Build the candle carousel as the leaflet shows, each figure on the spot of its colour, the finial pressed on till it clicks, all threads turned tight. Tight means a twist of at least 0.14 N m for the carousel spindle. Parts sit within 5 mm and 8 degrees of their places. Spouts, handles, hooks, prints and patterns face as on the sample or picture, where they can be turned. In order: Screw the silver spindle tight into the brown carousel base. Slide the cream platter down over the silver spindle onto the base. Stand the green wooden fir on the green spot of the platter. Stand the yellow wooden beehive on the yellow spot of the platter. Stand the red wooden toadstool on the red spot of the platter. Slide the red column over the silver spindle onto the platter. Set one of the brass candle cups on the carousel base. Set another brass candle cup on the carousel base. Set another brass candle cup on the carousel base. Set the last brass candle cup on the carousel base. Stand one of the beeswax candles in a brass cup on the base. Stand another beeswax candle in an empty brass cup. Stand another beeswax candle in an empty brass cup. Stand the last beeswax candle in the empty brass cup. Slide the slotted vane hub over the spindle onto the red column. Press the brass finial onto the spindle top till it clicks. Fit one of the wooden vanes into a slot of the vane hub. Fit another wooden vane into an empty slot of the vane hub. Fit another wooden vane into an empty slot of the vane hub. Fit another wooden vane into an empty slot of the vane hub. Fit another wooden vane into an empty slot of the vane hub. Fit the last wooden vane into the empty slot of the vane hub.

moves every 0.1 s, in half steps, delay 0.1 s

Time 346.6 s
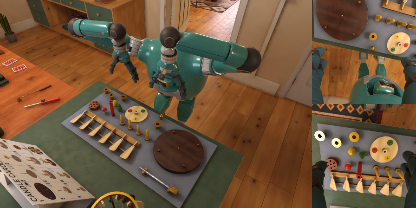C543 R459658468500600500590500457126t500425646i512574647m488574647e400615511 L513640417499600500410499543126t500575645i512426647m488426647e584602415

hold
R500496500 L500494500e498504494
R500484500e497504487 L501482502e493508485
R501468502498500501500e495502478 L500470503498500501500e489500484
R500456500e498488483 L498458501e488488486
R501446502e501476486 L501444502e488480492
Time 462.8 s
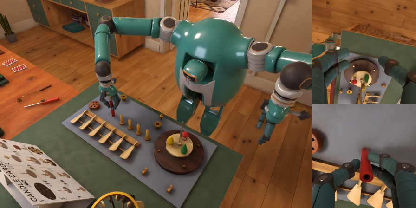C543 R441692447500600502596501473009t500487646i512514647m488512647e437614518 L590636358500600500457500410050t500534645i512467647m488467647e657596383

Rt500503498i500498499m500497498
Rt500508496i500496498m500494497
R500498500t500510496
R500490500t500508497i500496498
R500480500
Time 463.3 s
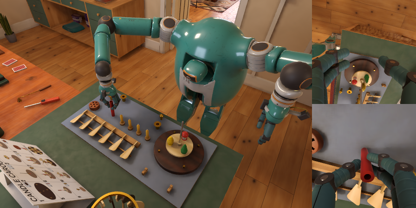C543 R441692447500600502596501473007t500488645i512513646m488512646e437614518 L590636358500600500457500410050t500534645i512467647m488467647e657596383

R501460499i500495498
R507442496
R522434486
R542434474
R558436461
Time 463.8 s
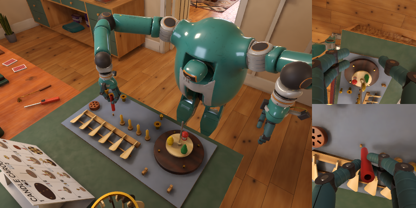C543 R446677444500600502596501473007t500488645i512513646m488512646e437609517 L590636358500600500457500410050t500534645i512467647m488467647e657596383

R567438454
R573448451e508480438
R579454448
R579456448
R577458447
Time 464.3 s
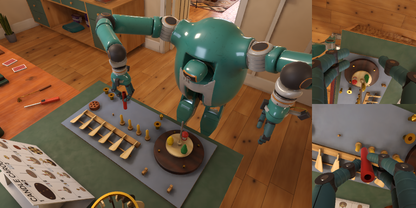C543 R466662430500600502596501473007t500488645i512513646m488512646e440604499 L590636358500600500457500410050t500534645i512467647m488467647e657596383

R579458445
R580458447
R579458448e536474426
R579460448499500499500e542472429
R579460448
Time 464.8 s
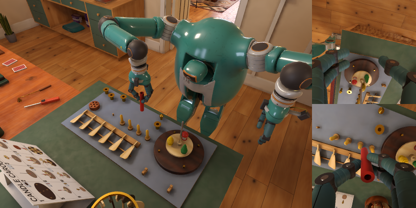C543 R488651415500600501596500473007t500488645i512513646m488512646e449599478 L590636358500600500457500410050t500534645i512467647m488467647e657597383

R580456447
R579458445
R579458445
R577458447
R579460448e576470445
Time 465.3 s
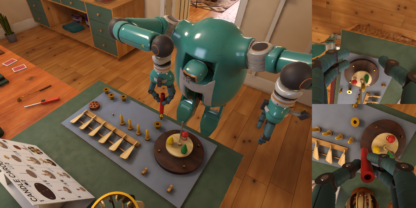C543 R509639400500600501596500473007t500488645i512513646m488512646e466593459 L590636358500600500457500410050t500534645i512467647m488467647e657596383

R577464450497500500500
R570470451
R553490463
R532506478
R513508490
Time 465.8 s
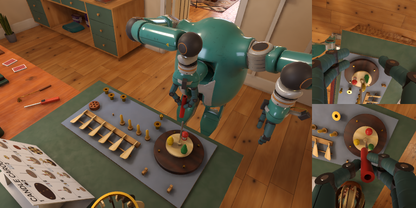C543 R526634389500600500596500473007t500488645i512513646m488512646e483589448 L590637358500600500457500410050t500534645i512467647m488467647e657596383

R503502497
hold
hold
R497512497500500497500
R494524497500500494500
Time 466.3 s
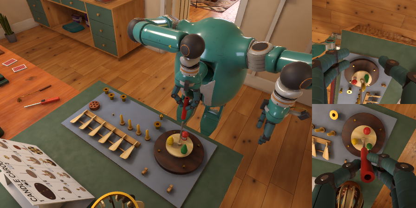C543 R526635388501600500596499473007t500488645i512513646m488512646e483590448 L590636358500600500457500410050t500534645i512467647m488467647e657596383

R494524497
R499520499500500497500
R500522500
R500530500
R500542500i500494497e493516499
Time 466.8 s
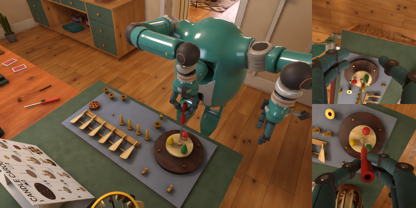C543 R526642388504600500596496473007t500488645i512513646m488512646e481595448 L590636358500600500457500410050t500534645i512467647m488467647e658596383

R500554500e491520497
R499556499
R500558500
R500554500
R500556500
